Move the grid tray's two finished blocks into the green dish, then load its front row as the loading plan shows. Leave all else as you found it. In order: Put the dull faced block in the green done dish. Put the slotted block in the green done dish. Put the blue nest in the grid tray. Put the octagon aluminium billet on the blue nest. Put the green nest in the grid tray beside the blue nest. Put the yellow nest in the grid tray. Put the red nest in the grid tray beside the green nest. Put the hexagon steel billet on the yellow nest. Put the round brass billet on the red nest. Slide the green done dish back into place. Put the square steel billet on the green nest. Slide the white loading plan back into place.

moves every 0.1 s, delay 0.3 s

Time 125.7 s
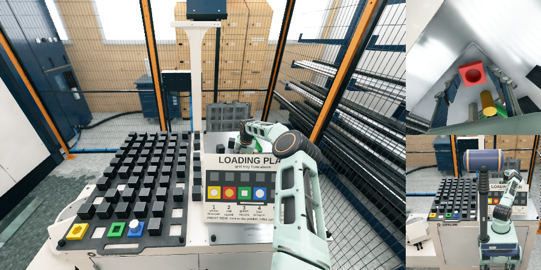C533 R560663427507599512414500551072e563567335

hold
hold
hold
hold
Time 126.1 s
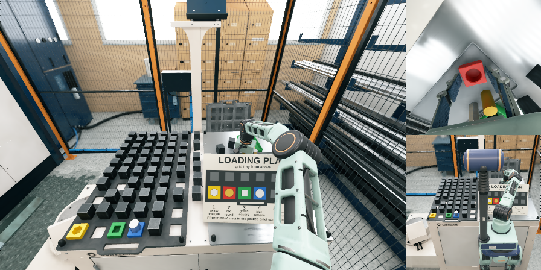C533 R560663427507599512415500552060e563567335

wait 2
R500494500
R499487500
R494476498
R487468495500499500500
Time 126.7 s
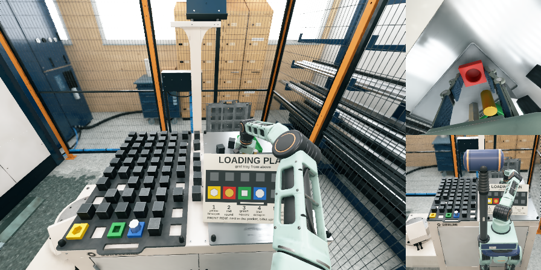C533 R560663427507599512415500552054e563567335

R474465491
R462468488499498500500
R454475486499497500500
R451480484500496500500e486478493
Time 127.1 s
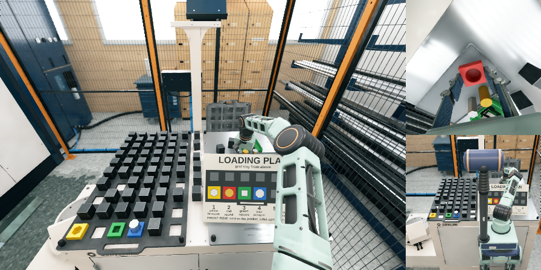C533 R557653426507599513414500551054e562560333

R450485484500496500500e486483494
R449487484499496500500e483486496
R449490484499496500500
R449492483500496501500
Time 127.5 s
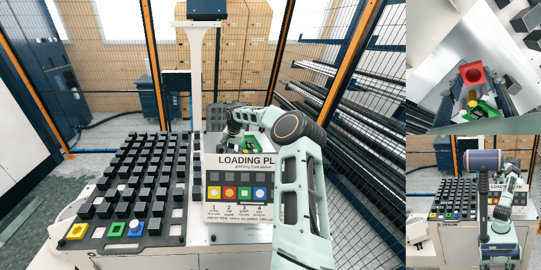C533 R538642420507599513412500548054e556549330

R449493482500495501500
R449494481500495500500
R449495480500495500500e480494498
R450496478500495500500e482495498
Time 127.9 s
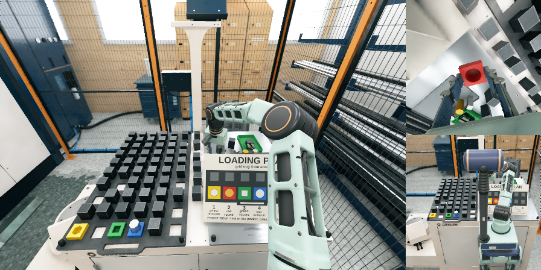C533 R515637413506599513409500542054e547542328

R452496477500494501500
R451497476499494501500
R452498474499495500500
R452499474500494500500
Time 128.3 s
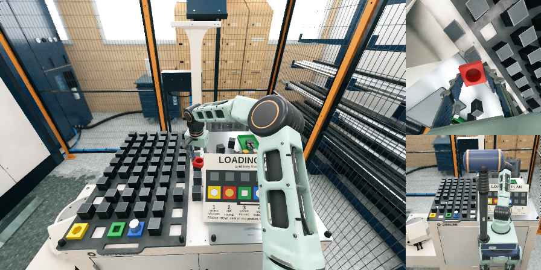C533 R493635404505599514406500535054e538539327

R453499473500494501500e479498498
R453500471500494501500e480500498
R454501470500494500500e477500497
R454501469500495500500e475501497
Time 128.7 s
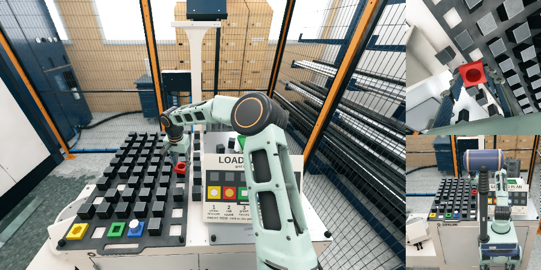C533 R471634393504599514404500527054e528536325

R455502469500495500500e475502497
R456503469500494501500e475503496
R456503468500495501500e474504495
R457503468500495501500e473505495
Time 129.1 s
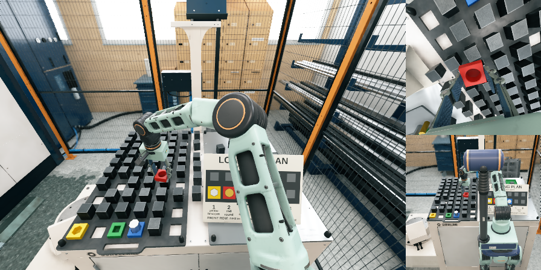C533 R450634380503599515402500518054e518536324

R456505467500495500500e471507495
R457507467500495500500e470509494
R457509467500495500500e469511493
R457510468500496501500e468513492
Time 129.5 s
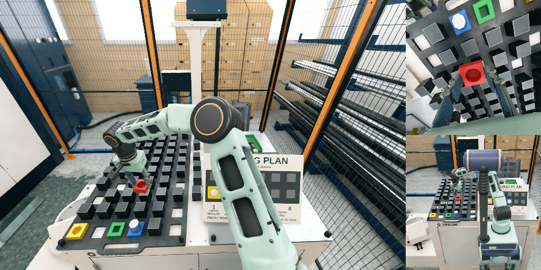C533 R431636366501599515401499510054e506538322

R458514469500497501500e468516492
R460518469501496501500e466519492
R462524471501496501500
R466530474500497501500
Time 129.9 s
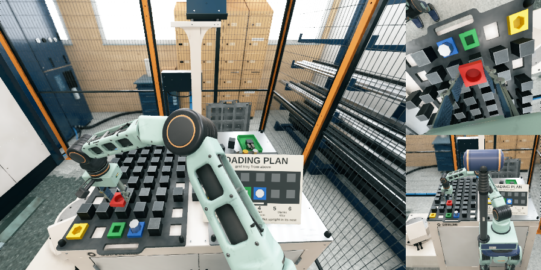C533 R411639352500599515400500504054e491543319

R475534482
R485534489
R493525495
R498516499
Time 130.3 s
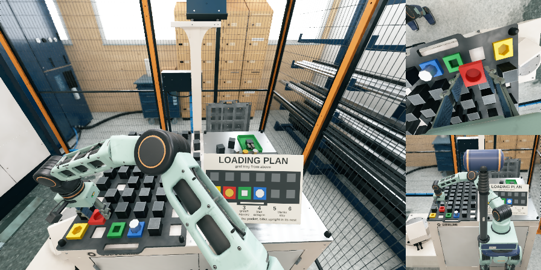C533 R395650340500599515400500499054e477553315

R500507500
hold
hold
hold
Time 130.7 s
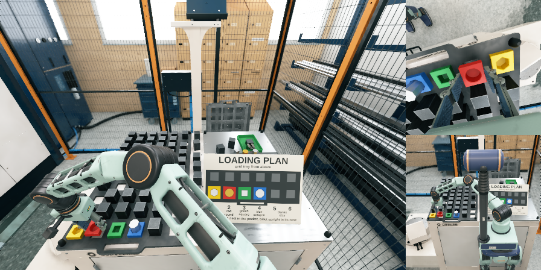C533 R390662337499599515400499498054e472560314

R500500500
R501500500499500500500
R502500500498500499500
R501502500
R500504500
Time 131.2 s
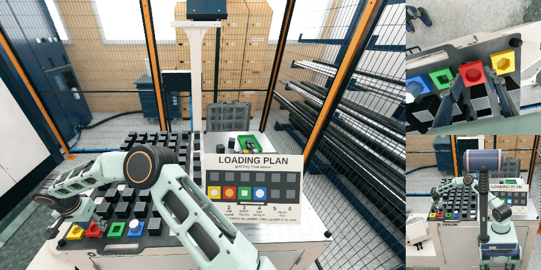C533 R390662337499599515400499498054e472560314

R500505500
R500504500
R500504500
R500505500
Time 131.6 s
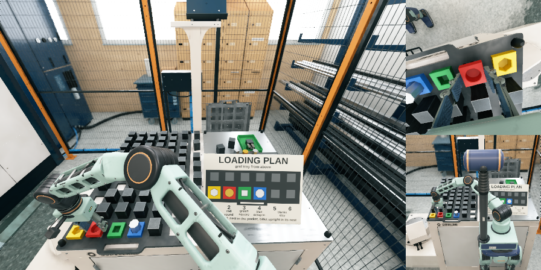C533 R391663337500599513400500498054e472561315

R500505500
R500504500
R500504500
R500504500
